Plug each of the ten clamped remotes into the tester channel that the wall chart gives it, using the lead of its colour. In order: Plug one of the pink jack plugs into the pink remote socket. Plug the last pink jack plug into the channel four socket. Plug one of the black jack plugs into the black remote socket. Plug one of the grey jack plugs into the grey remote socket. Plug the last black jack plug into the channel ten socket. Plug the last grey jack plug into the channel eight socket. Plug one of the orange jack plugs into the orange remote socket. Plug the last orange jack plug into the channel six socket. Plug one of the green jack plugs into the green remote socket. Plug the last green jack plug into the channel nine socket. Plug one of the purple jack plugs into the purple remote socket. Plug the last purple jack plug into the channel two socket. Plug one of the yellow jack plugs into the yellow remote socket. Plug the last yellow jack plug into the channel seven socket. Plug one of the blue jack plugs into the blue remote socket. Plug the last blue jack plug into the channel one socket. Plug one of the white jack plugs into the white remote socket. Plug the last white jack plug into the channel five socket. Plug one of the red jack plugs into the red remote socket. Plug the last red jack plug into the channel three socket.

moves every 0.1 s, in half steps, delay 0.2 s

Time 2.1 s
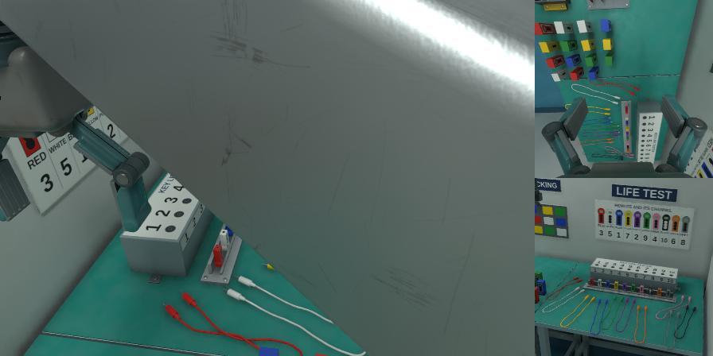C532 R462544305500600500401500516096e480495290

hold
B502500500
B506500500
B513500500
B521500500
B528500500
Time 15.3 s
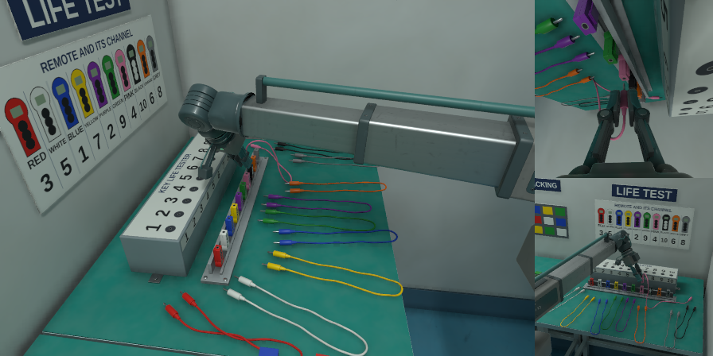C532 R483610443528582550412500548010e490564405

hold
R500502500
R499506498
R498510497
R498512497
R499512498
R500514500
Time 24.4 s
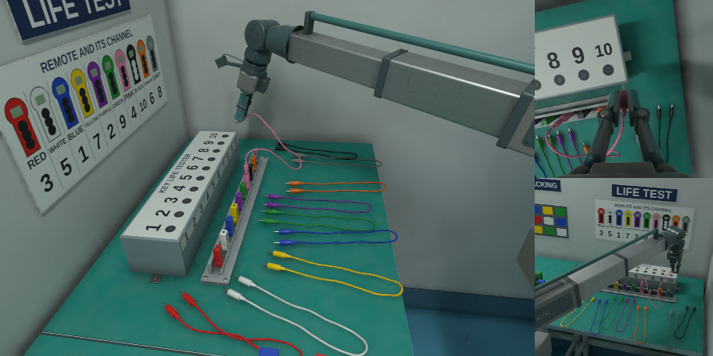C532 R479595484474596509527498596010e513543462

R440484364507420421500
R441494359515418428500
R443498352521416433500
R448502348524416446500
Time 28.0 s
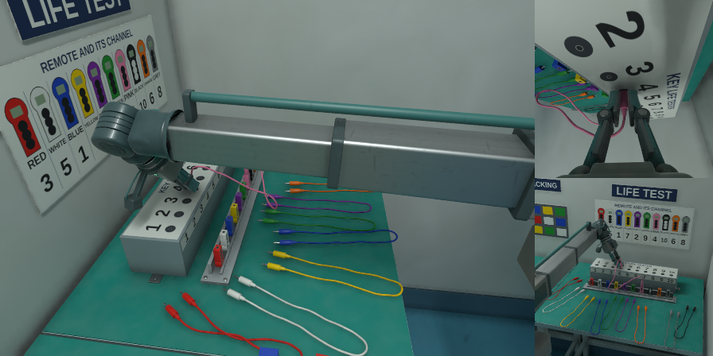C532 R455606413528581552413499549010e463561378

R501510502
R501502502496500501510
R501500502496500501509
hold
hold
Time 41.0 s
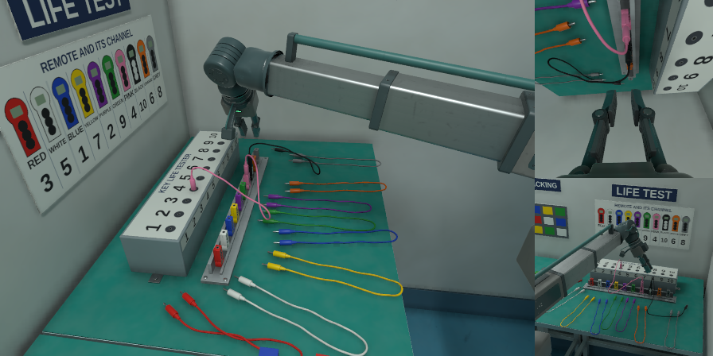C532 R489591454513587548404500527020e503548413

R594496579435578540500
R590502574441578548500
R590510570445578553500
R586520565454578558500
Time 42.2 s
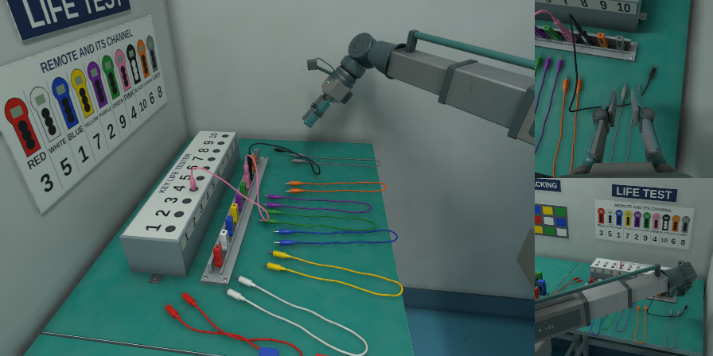C532 R530602485434575499500502600020e577558465

R523552513506526524500
R513532507503516513500
R505516504502508506500
hold
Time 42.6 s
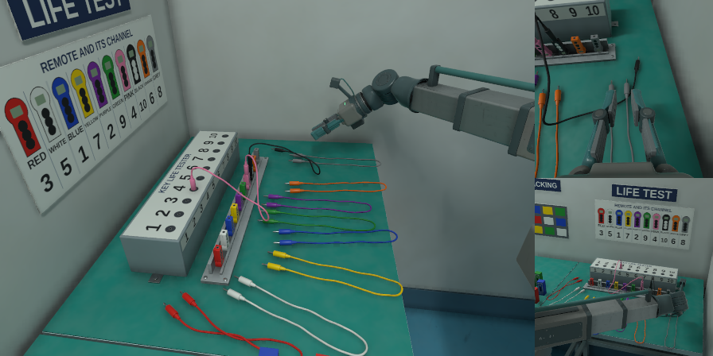C532 R535613488421559516521502598020e592577458

hold
hold
R478508504
R456516509502500499500
R437536513
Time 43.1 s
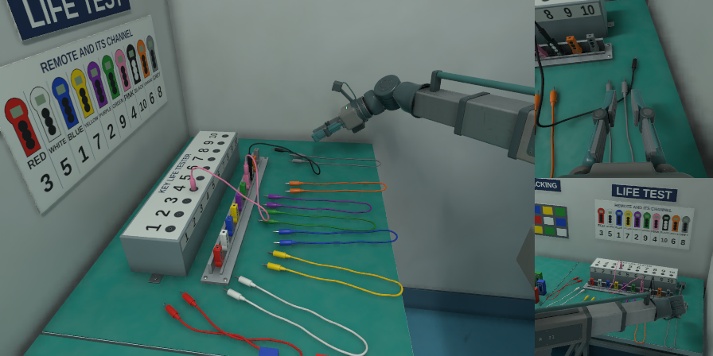C532 R536615488420558518523502597020e593580456

R433552514503500500500
R449562512503500500500
R468564507
R487554503
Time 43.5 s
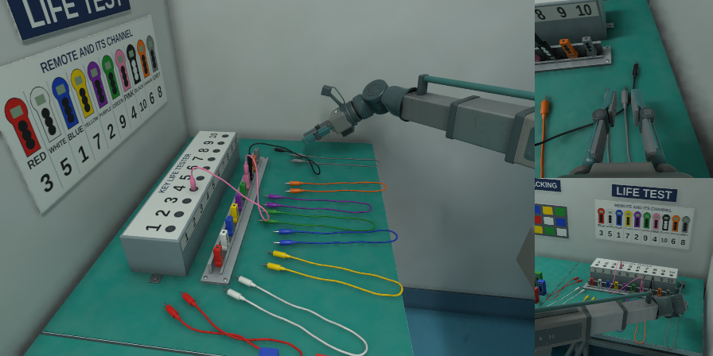C532 R528619490421558519523501597020e585583458

R497542500
R500524500
hold
R500504500
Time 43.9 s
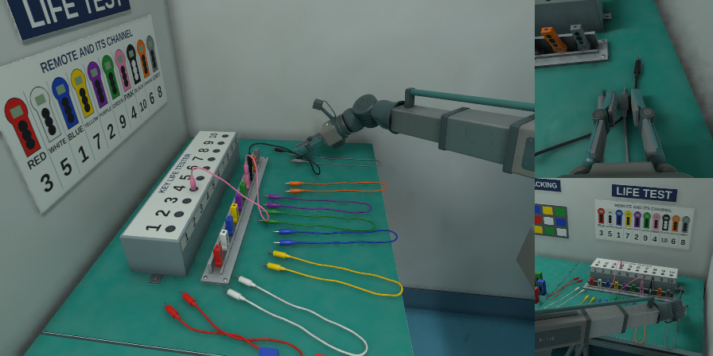C532 R523628491421558519523500597020e582592459

hold
hold
hold
R500500500500500500480
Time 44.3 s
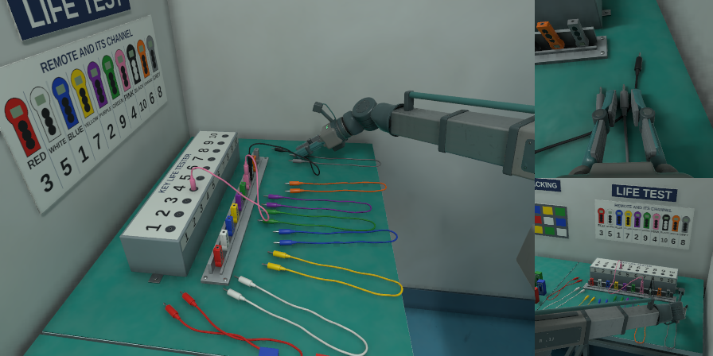C532 R523630491421558519523500597020e582593459

hold
hold
hold
hold
hold
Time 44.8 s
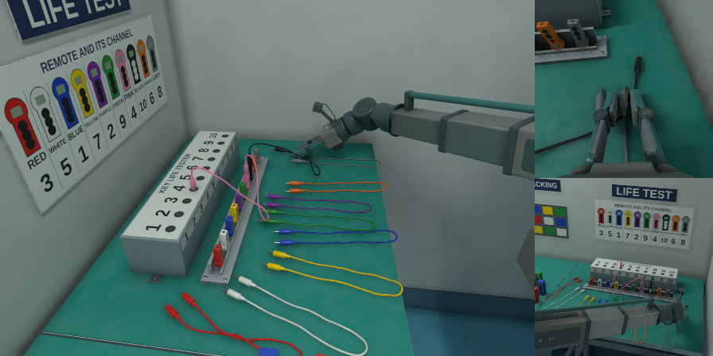C532 R524630491421558519523500597014e582593459

hold
hold
hold
hold
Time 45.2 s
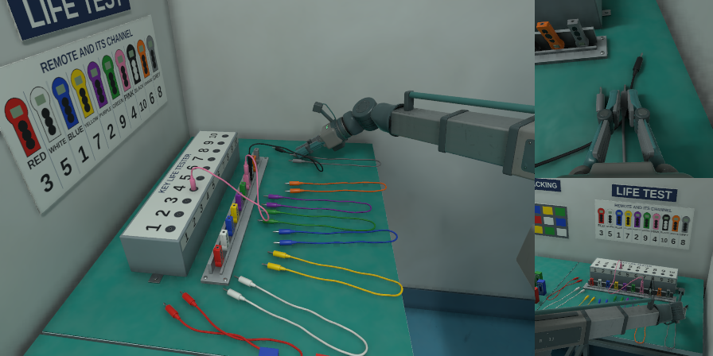C532 R523630491421558519523500597010e582593459

R500500500500500500510
R500500500500500500507
hold
hold
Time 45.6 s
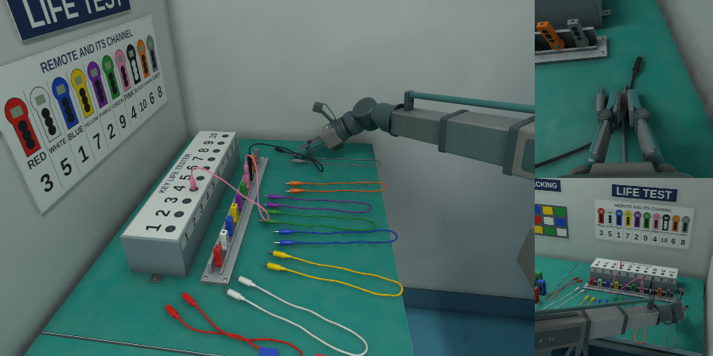C532 R523630491421558519523500597010e582593459

hold
hold
hold
hold
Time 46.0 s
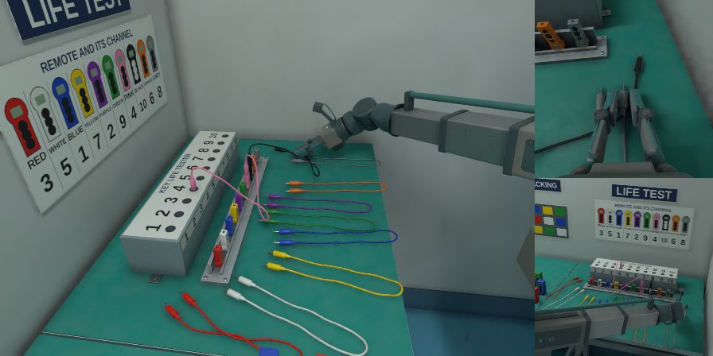C532 R524630491421558519523500597018e582593459

hold
hold
R500502500500500500482
hold
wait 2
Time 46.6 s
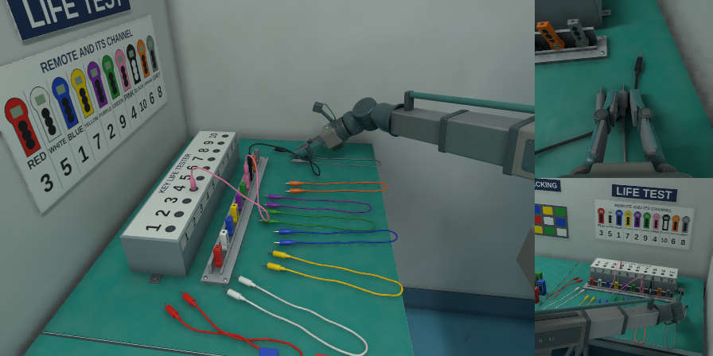C532 R524630491421558519523500597016e582593459

hold
hold
hold
hold
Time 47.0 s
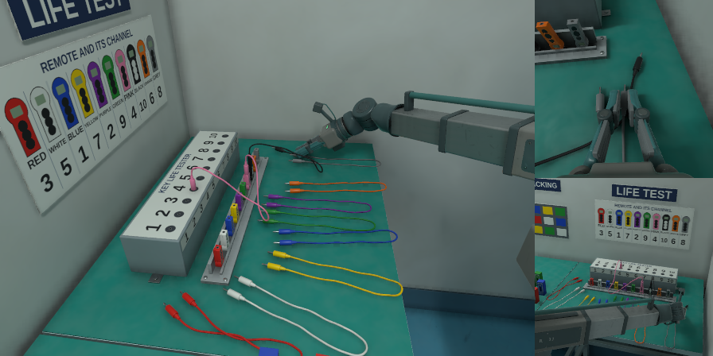C532 R524630491420557519523500597010e582593459

R499478498498500494500
R497454500496498488500
R492422499494498472500
R489404499490496457500
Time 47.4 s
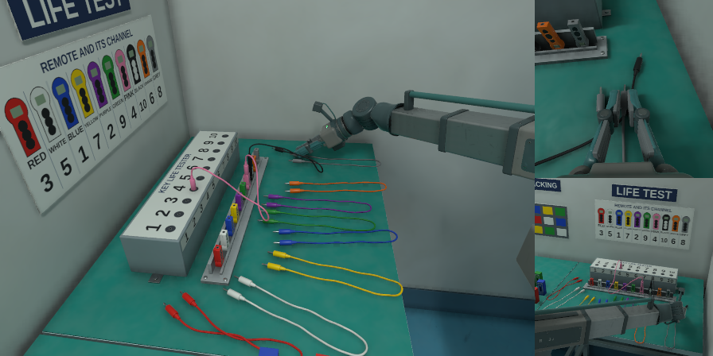C532 R523629491421559519523500597010e582593459

R482388499487490437500
R478380502484480421500
R472380496487466411500
R464388490490454409500
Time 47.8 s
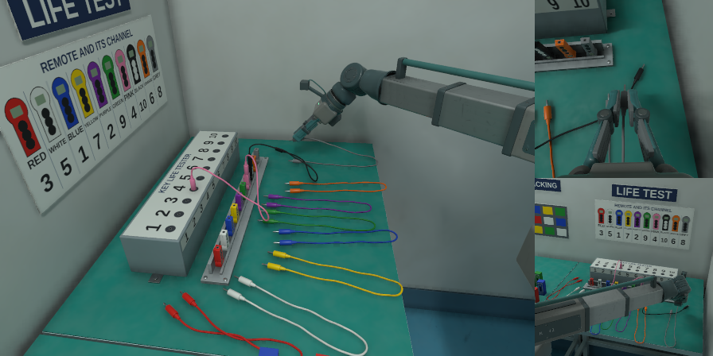C532 R521613490438577512519500598010e573573462

R452408474496446410500
R441428460501440413500
R429452451507440418500
R422466449512438425500
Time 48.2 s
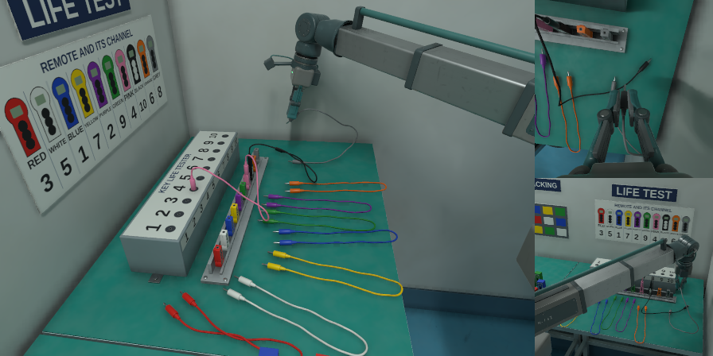C532 R515596488482598498494501600010e546545470

R415480449519438430500
R409490452524434436500
R406500454529432442500
R408512463531430448500
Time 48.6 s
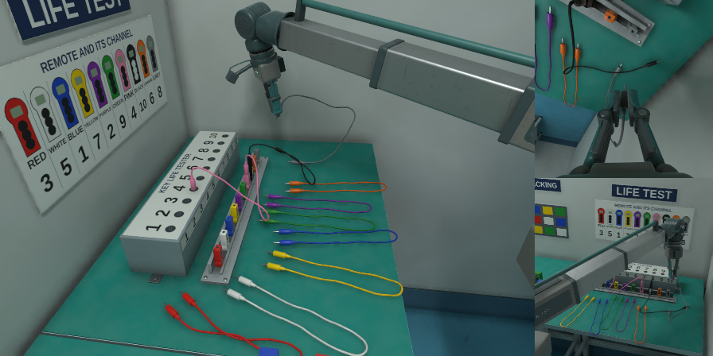C532 R503590480525597508461503592010e512538462

R430542481526428462500
R457574500517428477500
R485590509507438489500
R497588510502452496500
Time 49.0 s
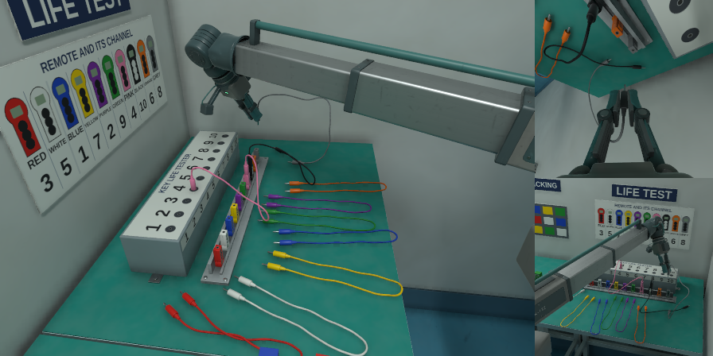C532 R489593475541584536429505570010e487546443

R501572504500472500500
R501556502
R501534502
hold
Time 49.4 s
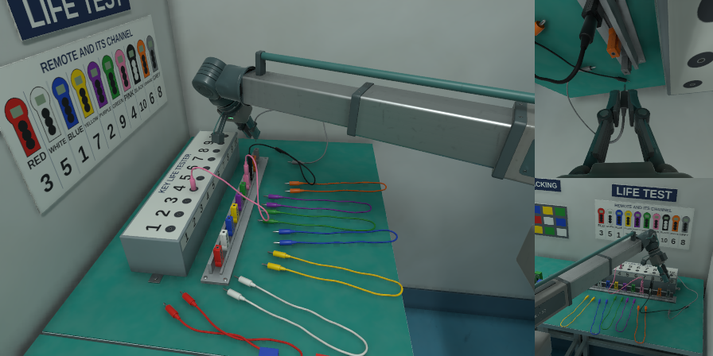C532 R488607476533582547413507549010e490560436

hold
hold
hold
hold
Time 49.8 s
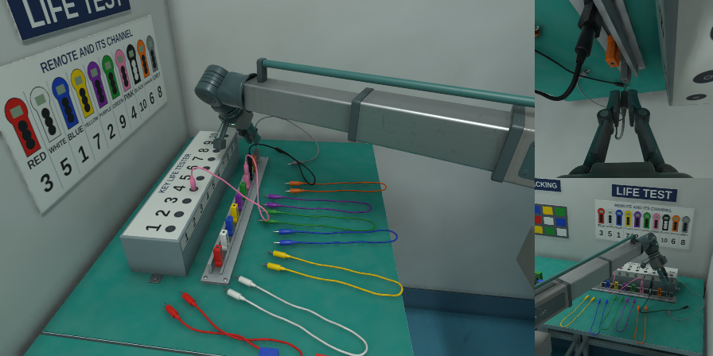C532 R488610476532582547413506549010e491564436

hold
hold
hold
hold
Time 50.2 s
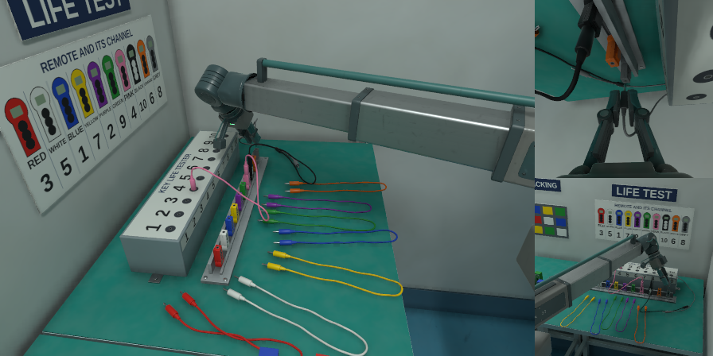C532 R488610476532582547413506549010e491564436

hold
hold
hold
hold
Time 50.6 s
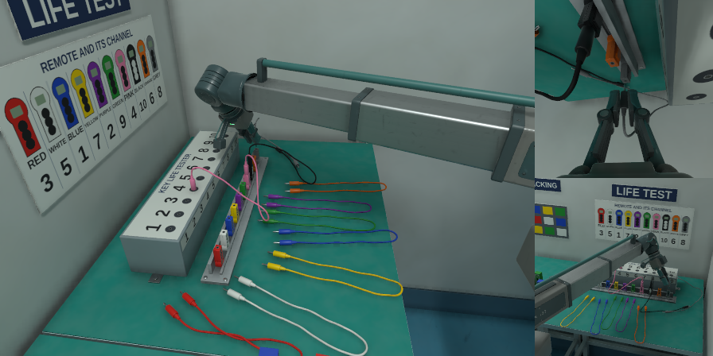C532 R488610476532582547413506549010e491564436

hold
hold
hold
hold
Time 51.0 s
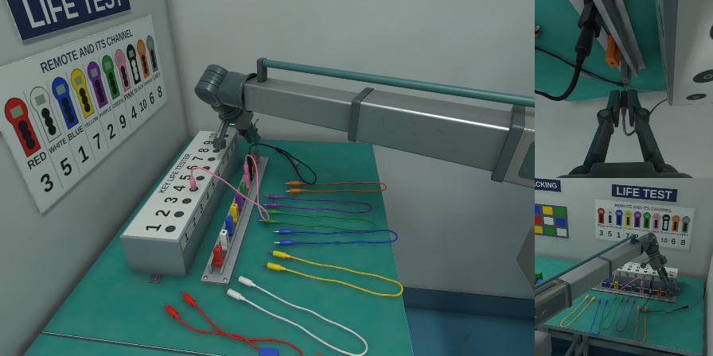C532 R488610476532582547413506549010e491564436

hold
hold
hold
hold
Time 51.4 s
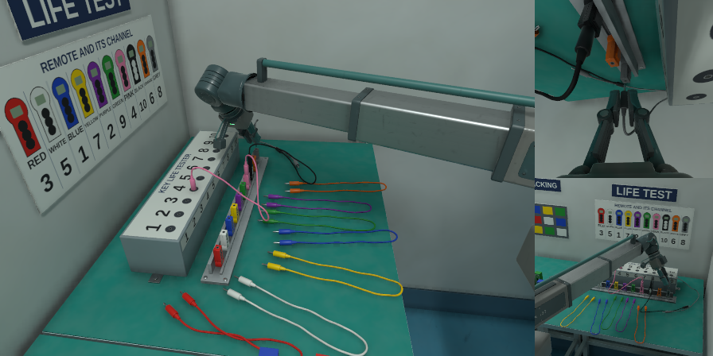C532 R488610476532582547413506549010e491564436

R500502500501500502500
R500504503502500503500
R501510502
R501512502
R500514500
R500514500
R500514500
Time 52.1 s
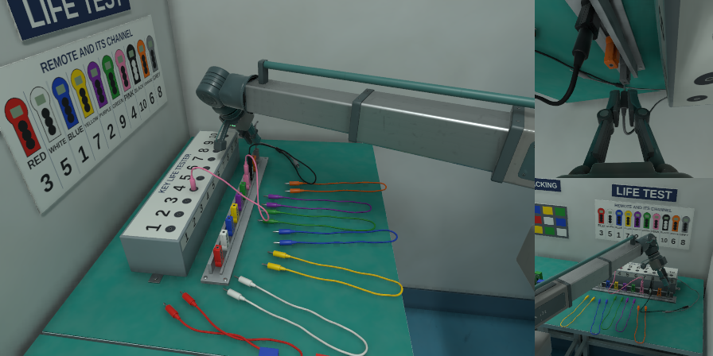C532 R488611477531582548413505549010e492565436

R500514500
R500516500
R500518500
R500520500
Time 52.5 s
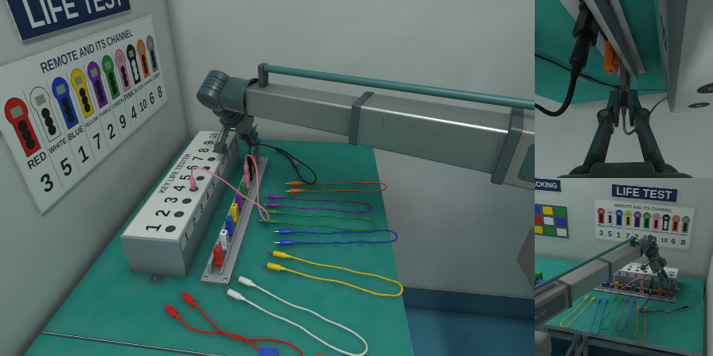C532 R488613477531582548413504549010e491567436

R500520500
R500524500
R500524500
hold
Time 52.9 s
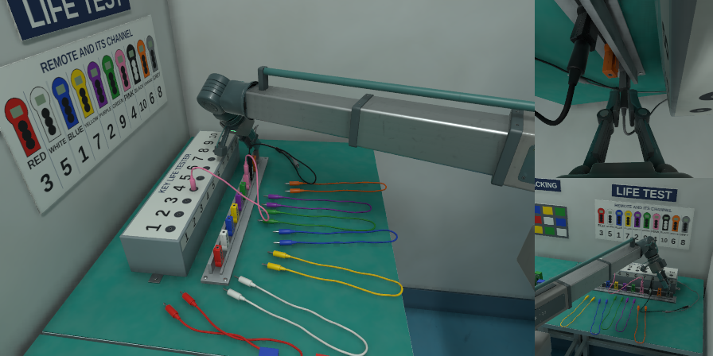C532 R488615477531581549413504549010e491569436

hold
R500510500
R500502500497500500510
R500500500497500500509
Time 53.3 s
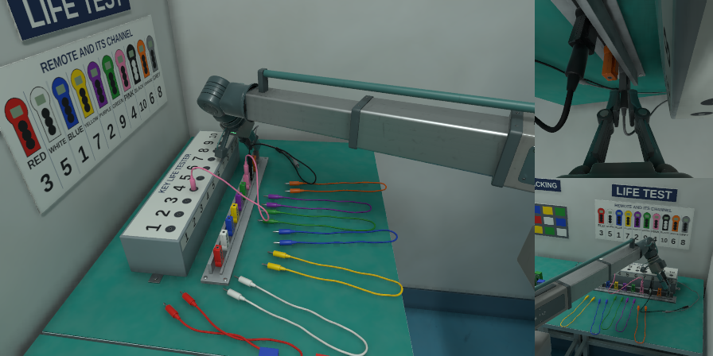C532 R488616477531581550413504549010e491570436

hold
hold
R499494498
R493476488
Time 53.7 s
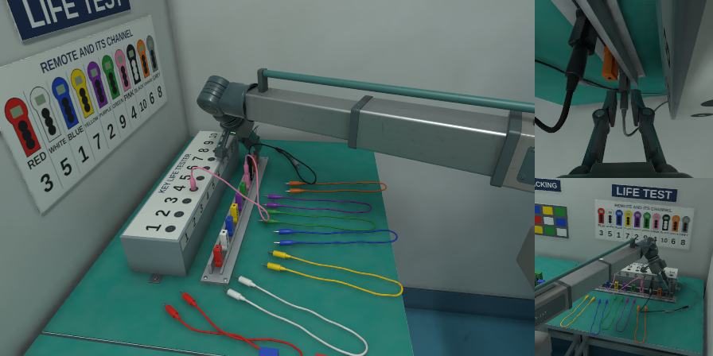C532 R488616477532581549413505549020e491569436

R488456479498494501500
R488442474491472505500
R494442479481446508500
R504444489470422511500
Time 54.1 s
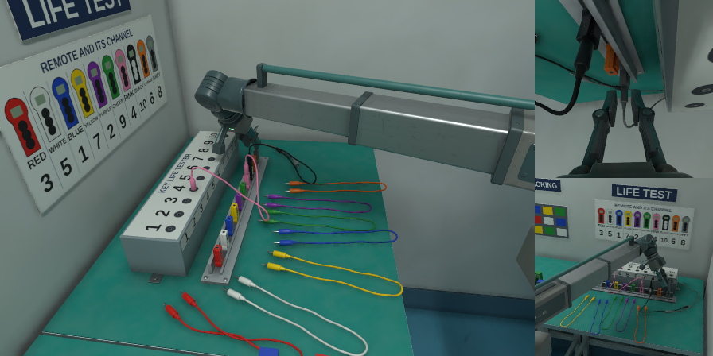C532 R487611475530582549412505547020e491566435

R513452500465408510500
R519458511461400505500
R523468517460396501500
R526478523459394493500
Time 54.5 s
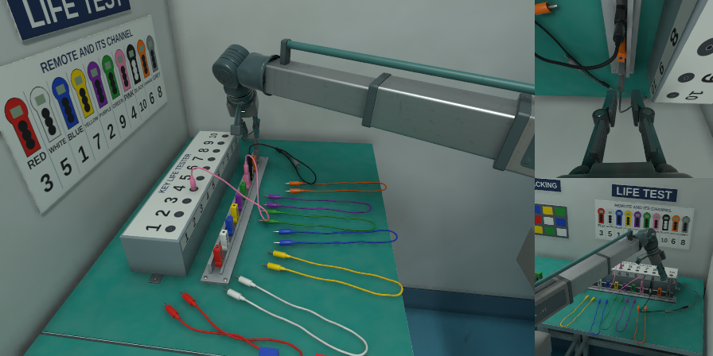C532 R487603473506590542400504506020e502554434

R527486525463394488500
R525492526465396481500
R525496526469396476500
R524502524472396471500
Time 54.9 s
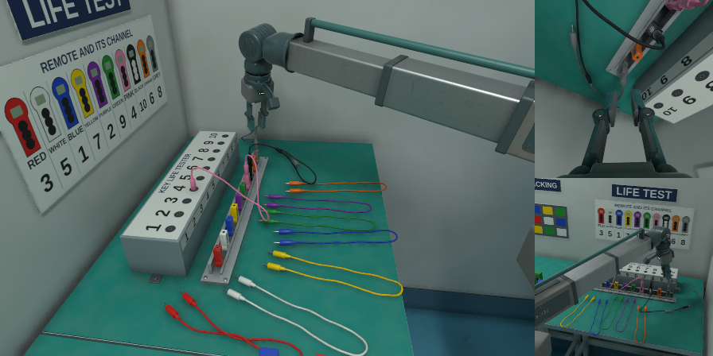C532 R492599476491598519415503448020e515547448

R523504523475394468500
R523506520480394465500
R522506518486396463500
R521508517495396461500
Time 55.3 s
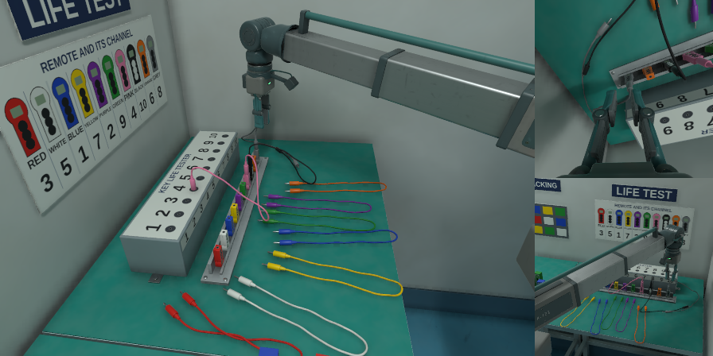C532 R496599480502600501459502409020e514545462

R519508515499396460500
R521510514505396461500
R523510513511396461500
R523514510517396464500
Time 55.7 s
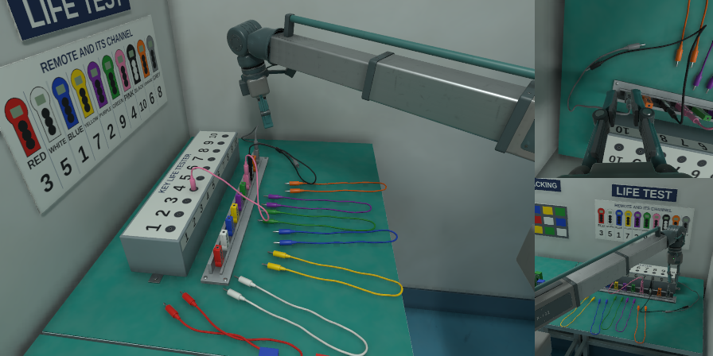C532 R499600483522597505517501402020e506547465

R523516510523394467500
R526518510528394471500
R526520510532394475500
R530522509536396482500
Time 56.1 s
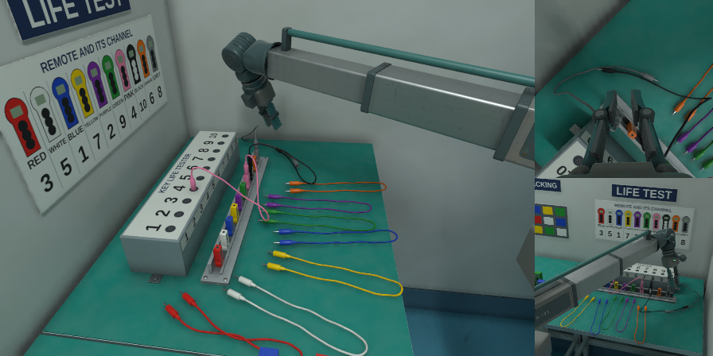C532 R503603485531590531570500428020e504552455

R530526509539396485500
R530530509541396494500
R530534509542398498500
R529536508538406503500
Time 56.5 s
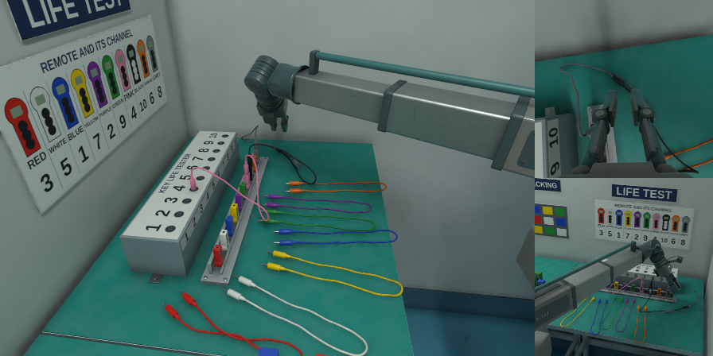C532 R508607487512578561598500480020e518562439

R526536508533416507500
R519530505525434509500
R516524505517452509500
R511512504
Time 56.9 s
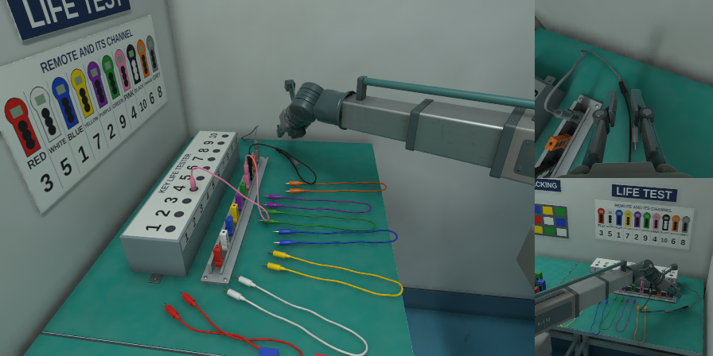C532 R512612488475564573595500532020e542574431

R505506504505488504500
R501502502501496502500
hold
hold
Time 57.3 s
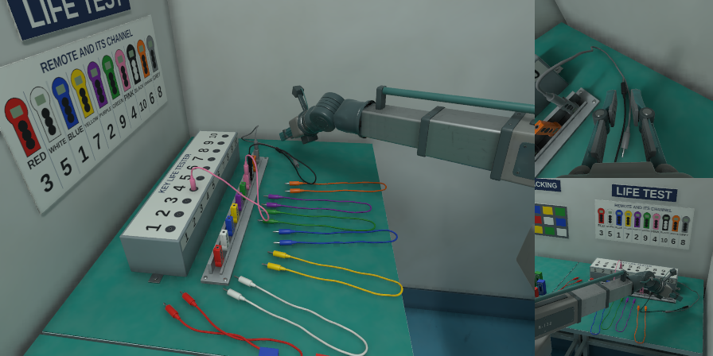C532 R514615489462558572588500547020e554580431

hold
R489508519
R480516536500498500500
R469536555500496500500
R469552557500494500500
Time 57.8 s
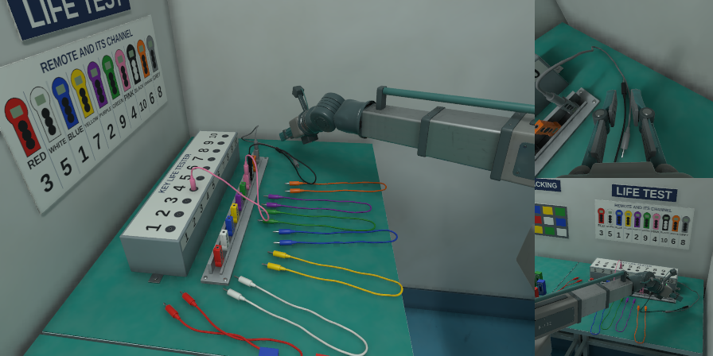C532 R513615489461558572588500547020e554580432

R476562544
R486562524500496500500
R495550509
R498540501
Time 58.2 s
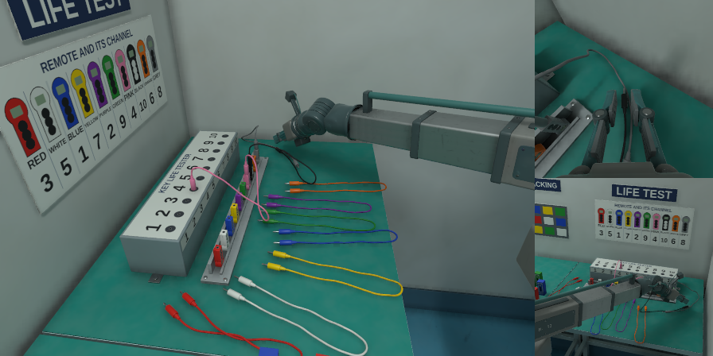C532 R509622498460558571587500549020e549586441

hold
R500512500
hold
hold
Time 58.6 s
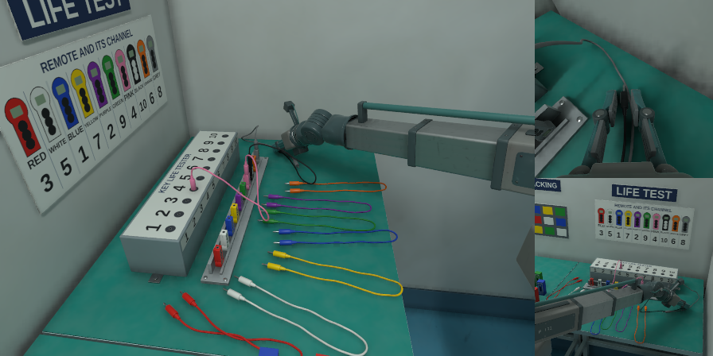C532 R508629499459558570586500550020e549593442

hold
hold
hold
R500500500500500500480
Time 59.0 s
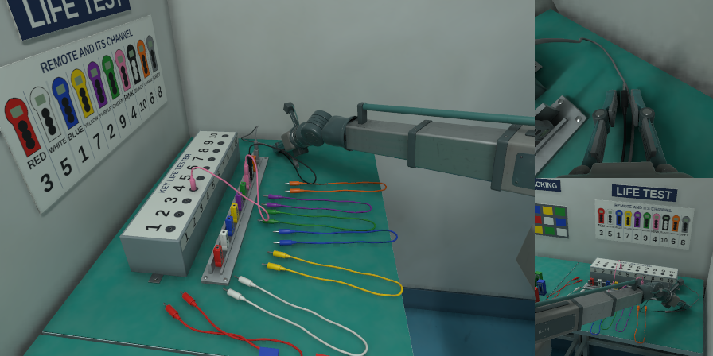C532 R508630499459558570586500550020e549593442

hold
hold
hold
hold
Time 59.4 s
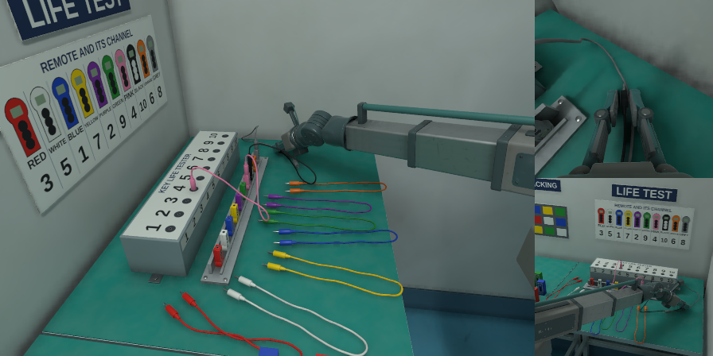C532 R508630499459558570586500550012e549593442

hold
hold
hold
R499478498499500498500
